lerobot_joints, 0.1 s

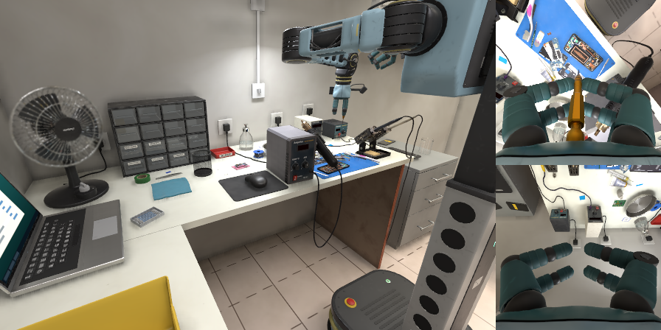R joints 83 68 -66 134 68 -89 -27, 471 -223 1169, 57 0 -82, 0 100 0, 13, tips 19 -15 109, 19 15 109, -19 15 109, -19 -14 109. L joints 85 25 -97 105 -99 80 -146, 418 24 984, 4 -3 -100, -68 73 -5, 5, tips 19 10 109, 19 -11 109, -19 -6 108, -19 7 108. Torso joints 786. Base. Camera -353 844 1214, 82 -41 -39, -46 -89 -2
{"right_j1.pos": 82.8, "right_j2.pos": 67.6, "right_j3.pos": -65.9, "right_j4.pos": 133.5, "right_j5.pos": 68.3, "right_j6.pos": -89.1, "right_j7.pos": -27.3, "right_grip.pos": 12, "right_thumb_x.pos": 18.6, "right_thumb_y.pos": -14.7, "right_thumb_z.pos": 109.5, "right_index_x.pos": 18.6, "right_index_y.pos": 14.7, "right_index_z.pos": 109.2, "right_middle_x.pos": -18.6, "right_middle_y.pos": 14.7, "right_middle_z.pos": 109.2, "right_ring_x.pos": -18.6, "right_ring_y.pos": -14.3, "right_ring_z.pos": 108.9, "left_j1.pos": 84.9, "left_j2.pos": 24.8, "left_j3.pos": -96.8, "left_j4.pos": 104.9, "left_j5.pos": -99.0, "left_j6.pos": 80.3, "left_j7.pos": -145.8, "left_grip.pos": 5, "left_thumb_x.pos": 18.6, "left_thumb_y.pos": 10.1, "left_thumb_z.pos": 109.1, "left_index_x.pos": 18.6, "left_index_y.pos": -11.2, "left_index_z.pos": 109.5, "left_middle_x.pos": -18.6, "left_middle_y.pos": -6.3, "left_middle_z.pos": 107.9, "left_ring_x.pos": -18.6, "left_ring_y.pos": 6.5, "left_ring_z.pos": 107.9, "t1.pos": 786.1, "forward.pos": 0.0, "left.pos": 0.0, "turn_left.pos": 0.0}

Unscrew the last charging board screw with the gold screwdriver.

{"right_j1.pos": 82.8, "right_j2.pos": 67.7, "right_j3.pos": -65.9, "right_j4.pos": 133.6, "right_j5.pos": 68.4, "right_j6.pos": -89.0, "right_j7.pos": -27.3, "right_grip.pos": 12, "right_thumb_x.pos": 18.6, "right_thumb_y.pos": -14.5, "right_thumb_z.pos": 109.5, "right_index_x.pos": 18.6, "right_index_y.pos": 15.2, "right_index_z.pos": 109.7, "right_middle_x.pos": -18.6, "right_middle_y.pos": 14.5, "right_middle_z.pos": 108.7, "right_ring_x.pos": -18.6, "right_ring_y.pos": -14.9, "right_ring_z.pos": 109.6, "left_j1.pos": 79.9, "left_j2.pos": 17.8, "left_j3.pos": -100.5, "left_j4.pos": 96.8, "left_j5.pos": -101.9, "left_j6.pos": 77.5, "left_j7.pos": -146.7, "left_grip.pos": 0, "left_thumb_x.pos": 18.6, "left_thumb_y.pos": 6.9, "left_thumb_z.pos": 106.5, "left_index_x.pos": 18.6, "left_index_y.pos": -6.0, "left_index_z.pos": 106.4, "left_middle_x.pos": -18.6, "left_middle_y.pos": -4.1, "left_middle_z.pos": 106.6, "left_ring_x.pos": -18.6, "left_ring_y.pos": 4.3, "left_ring_z.pos": 106.6, "t1.pos": 786.1, "forward.pos": 0.1, "left.pos": 0.0, "turn_left.pos": 0.0}
